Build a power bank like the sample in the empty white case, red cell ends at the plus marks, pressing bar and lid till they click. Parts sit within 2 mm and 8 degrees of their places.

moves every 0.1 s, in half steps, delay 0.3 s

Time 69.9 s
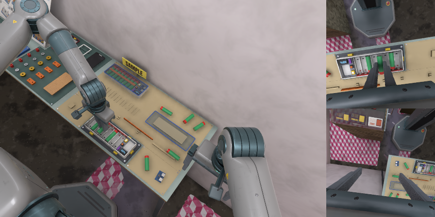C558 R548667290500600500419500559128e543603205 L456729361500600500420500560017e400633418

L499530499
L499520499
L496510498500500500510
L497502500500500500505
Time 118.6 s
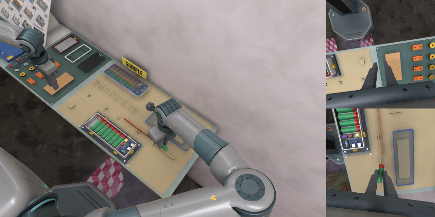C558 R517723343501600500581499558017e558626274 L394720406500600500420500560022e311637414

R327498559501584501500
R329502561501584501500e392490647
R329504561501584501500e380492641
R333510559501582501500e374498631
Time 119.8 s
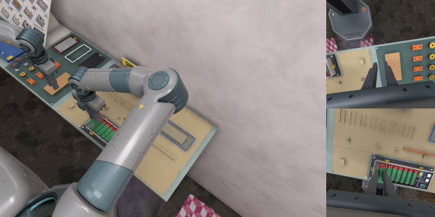C558 R445726370500600499583499444017e513622335 L394720407500600500420500560022e311637414

hold
R499508499
R500516497
R500518497
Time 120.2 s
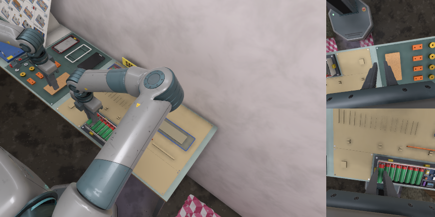C558 R443728371500600500580500440017e511623337 L394720407500600500420500560022e311637414

R501516499
hold
R500504497501500499510
R500500497501500499505
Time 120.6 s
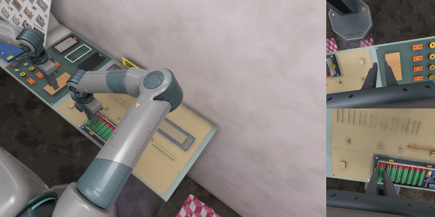C558 R443731371500600500580500441017e511624337 L394720407500600500420500560022e311637414

hold
hold
hold
hold
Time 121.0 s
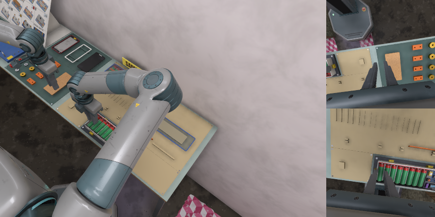C558 R443732371500600500580500441022e510625338 L394720407500600500420500560022e311637414

R518482496500484500500
R541468494500464500500
R577466491500434500500
R606476487500408500495
R625486486500390500500
R632492485500382500494e598516420
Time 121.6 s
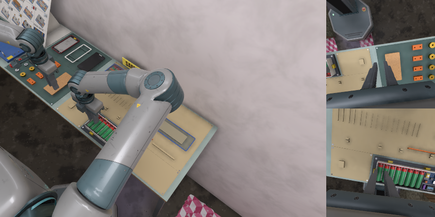C558 R445730371500600500584500447022e513624336 L394720407500600500420500560022e311637414

R635496485500380500500e588514419
R633500484500380500500
R630506486499384499500
R625514486499388499500
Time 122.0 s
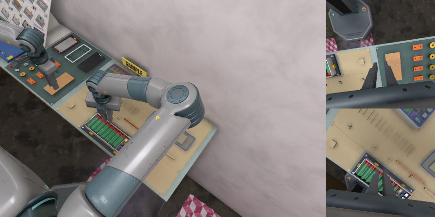C558 R463727369500600500600500498012e527625325 L394720407500600500420500560022e311637414

R602528488499410499500
R574538491500434500500
R543534493501460499500
hold
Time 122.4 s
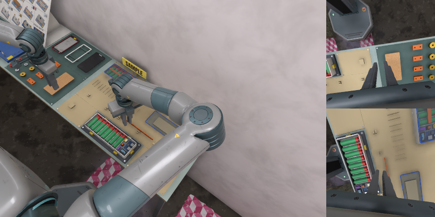C558 R484728368500600500581500559012e540628312 L394720407500600500420500560022e311638414

R507508496
hold
hold
hold
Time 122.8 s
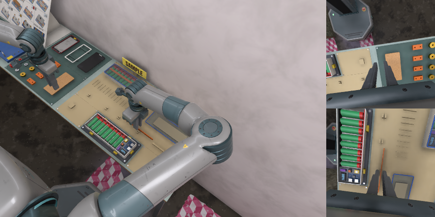C558 R493733367500600500560500580012e545633307 L394720407500600500420500560022e311638414

R501510499
R501518499
R501524499e498512507
R501522499
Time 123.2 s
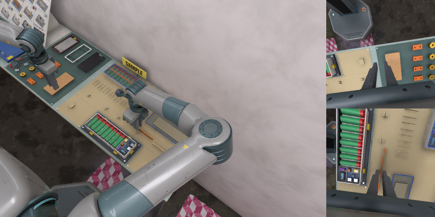C558 R493733366500600500560500580012e545633307 L394720407500600500420500560022e311638414

R500516497
hold
hold
hold
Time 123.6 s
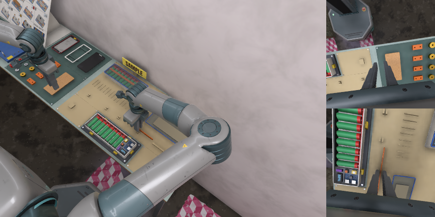C558 R494737367500600500560500580012e545635308 L394720407500600500420500560022e311637414

R500498497500500500488
hold
hold
hold
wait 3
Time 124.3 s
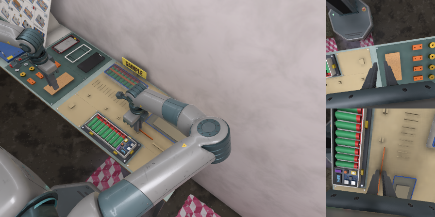C558 R494738367500600500560500580012e545635308 L394720407500600500420500560022e311637414

R500494497
R501492499501500499500
R504490502512500492500
R508490506523500484500
R510492510533500477500
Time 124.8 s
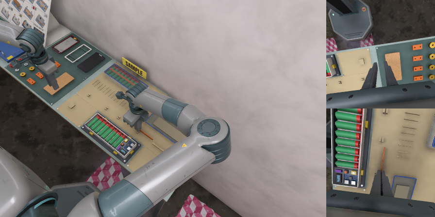C558 R494738367500600500560500580002e545635308 L394720407500600500420500560022e311637414

R511496512536498474500
R510498513537498473500
R510500513537500473500e490506515
R510500513537500473500e488514520
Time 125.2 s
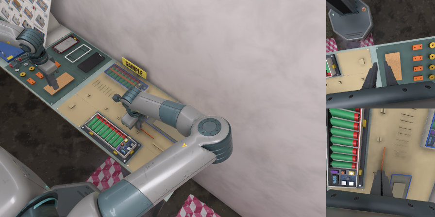C558 R495736368509599512559485579002e545633307 L394720407500600500420500560022e311637414

R510500513536500474500e490522521
R505502509527500482500e491524517
R501504504517500489500
hold
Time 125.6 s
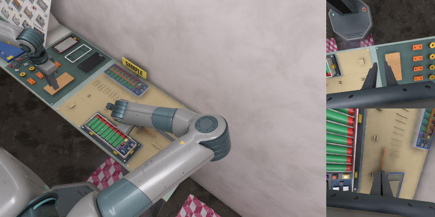C558 R497737370524592532554460574002e544633309 L394720407500600500420500560022e311638414

R501502499503500497510
hold
R500500497500500500500
hold
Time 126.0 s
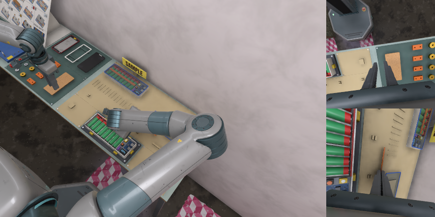C558 R497737372530587540551450570002e542636311 L394720407500600500420500560022e311638414

hold
R499498493
R496496490499500501500
R496492490488500508500
R499488493477500516509
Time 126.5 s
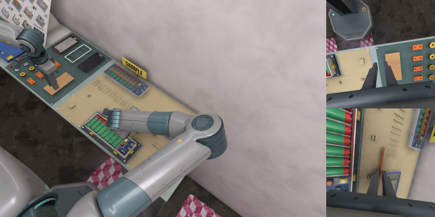C558 R497738372530587540551450570012e542636312 L394720407500600500420500560022e311638414

R500486497468500525500
R501486499465500527500
R500486500464500529500e502472490
R499484499464500529500
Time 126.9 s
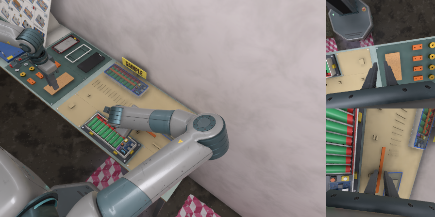C558 R497737370526591533554458573021e543635310 L394720407500600500420500560022e311638414

R497484500464500529500
R497484500464500529500
R499488499474500522500
R499492499
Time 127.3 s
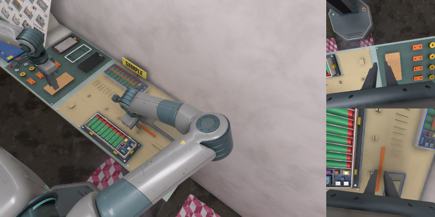C558 R497735370511598514558482579021e544630308 L394720407500600500420500560022e311637414

hold
hold
hold
hold
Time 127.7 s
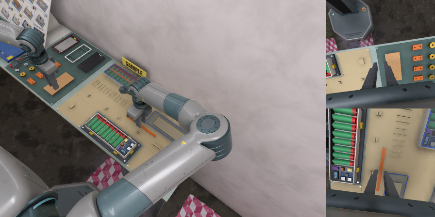C558 R497733371500600500559500581021e544631308 L394720407500600500420500560022e311637414

R501514499
R500528500
R500536500
R500534497
R500522497
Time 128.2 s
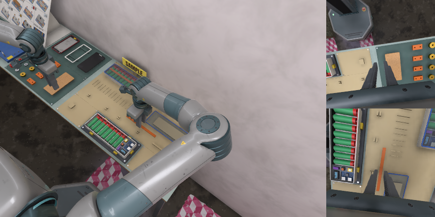C558 R497734371500600500559500581021e544631309 L394720407500600500420500560022e311637414

R500512497500500500485
hold
hold
hold
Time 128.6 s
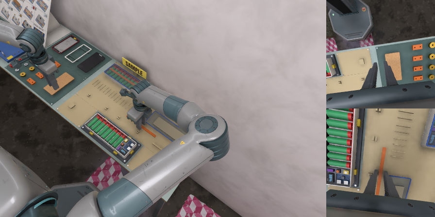C558 R497739371500600500559500581021e543635310 L394720407500600500420500560022e311637414

R500494497
R496472496
R486448494e493464498
R451432483
R412434471
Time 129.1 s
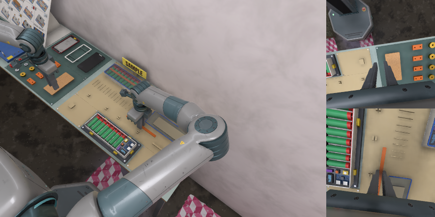C558 R497739371500600500559500581011e543635310 L394720407500600500420500560022e311637414

R375452459
R356474452
R358490453
R374502457e438490565
